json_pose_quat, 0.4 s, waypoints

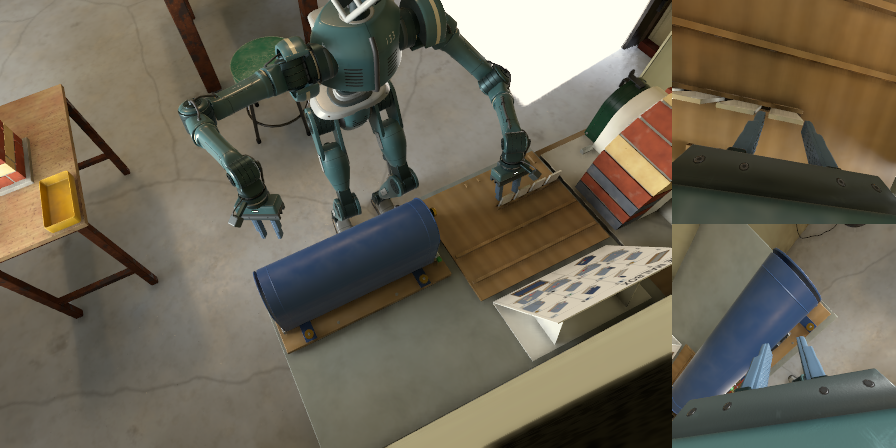R 473 -473 1067, 29 0 -96, -53 -83 -16, 36. L 545 280 817, 24 0 -97, 0 -100 0, 52. Base. Camera 1036 -450 2023, -47 13 -87, 41 91 -9
{"right": {"position": [0.473, -0.473, 1.067], "rotation": [0.040, -0.948, 0.285, -0.139], "gripper": 0.036}, "left": {"position": [0.545, 0.280, 0.817], "rotation": [0.002, -0.992, -0.002, -0.123], "gripper": 0.052}, "base": [0.000, 0.000, 0.000]}

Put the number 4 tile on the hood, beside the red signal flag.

{"left": {"rotation": [-0.001, -0.992, -0.002, -0.123], "gripper": 0.039}}
